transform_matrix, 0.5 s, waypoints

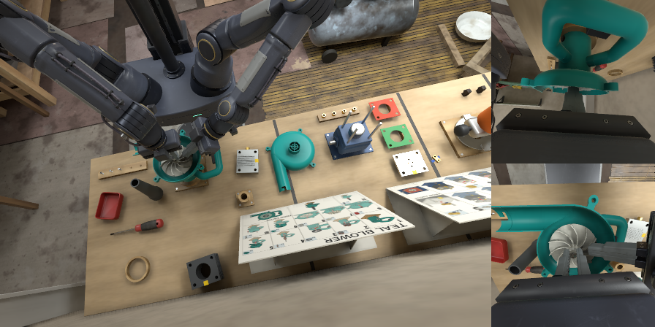R 371 -5 185, 0 0 -100, -7 100 0, 13. L 363 39 174, 14 -81 -57, 98 18 0, 0. Base. Camera 714 242 888, -36 -3 -93, 19 98 -10
right matrix: -0.998 -0.068 0.000 0.371 -0.068 0.998 0.000 -0.005 0.000 0.000 -1.000 0.185; gripper: 0.013
left matrix: -0.101 0.985 0.143 0.363 0.564 0.175 -0.807 0.039 -0.820 -0.001 -0.573 0.174; gripper: 0.000
base: 0.000 0.000 0.000

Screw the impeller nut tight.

right matrix: -0.461 0.887 0.005 0.371 0.887 0.461 0.006 -0.006 0.003 0.007 -1.000 0.184; gripper: 0.011
left matrix: -0.101 0.985 0.143 0.363 0.563 0.175 -0.807 0.038 -0.820 -0.001 -0.572 0.174
